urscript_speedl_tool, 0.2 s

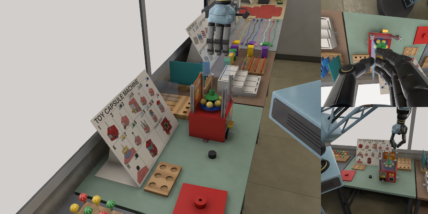R 211 429 1127, -5 99 -10, -38 -11 -92, 0, tips 0 -11 175, 30 9 177, 0 9 178, -30 9 178. Camera 785, -3 52 85, 100 7 0

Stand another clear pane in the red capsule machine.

speedl(in_tool([0.003, -0.017, 0.116, 0.00, 0.00, 0.00]), a=5)
rq_move(255)
set_thumb([0.000, 0.000, 0.000])
set_index([0.000, 0.000, 0.000])
set_middle([0.000, 0.000, 0.000])
set_ring([0.000, 0.000, 0.000])
